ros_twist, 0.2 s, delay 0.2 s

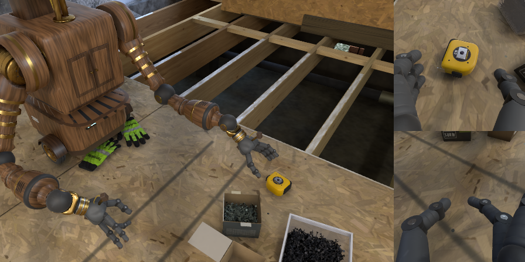R 555 -261 98, 59 59 -55, 69 -72 -4, 26, tips 0 -23 145, 23 100 131, 0 21 147, -23 100 131. L 824 266 92, 82 1 -57, 1 -100 0, 114, tips 0 67 145, 23 -65 147, 0 -65 147, -23 -65 147. Camera 1150 -630 1015, -47 62 -63, 80 60 -1

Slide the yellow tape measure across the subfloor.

right_twist: {linear: {x: 0.000, y: 0.000, z: 0.000}, angular: {x: 0.00, y: 0.00, z: 0.00}}
right_gripper: {position: 0.026}
right_thumb: {thumb_x: 0.000, thumb_y: 0.000, thumb_z: 0.000}
right_index: {index_x: 0.000, index_y: 0.000, index_z: 0.000}
right_middle: {middle_x: 0.000, middle_y: 0.000, middle_z: 0.000}
right_ring: {ring_x: 0.000, ring_y: 0.000, ring_z: 0.000}
left_twist: {linear: {x: 0.059, y: 0.007, z: -0.087}, angular: {x: -0.03, y: -0.03, z: -0.12}}
left_gripper: {position: 0.114}
left_thumb: {thumb_x: 0.000, thumb_y: 0.000, thumb_z: 0.000}
left_index: {index_x: 0.000, index_y: 0.000, index_z: 0.000}
left_middle: {middle_x: 0.000, middle_y: 0.000, middle_z: 0.000}
left_ring: {ring_x: 0.000, ring_y: 0.000, ring_z: 0.000}
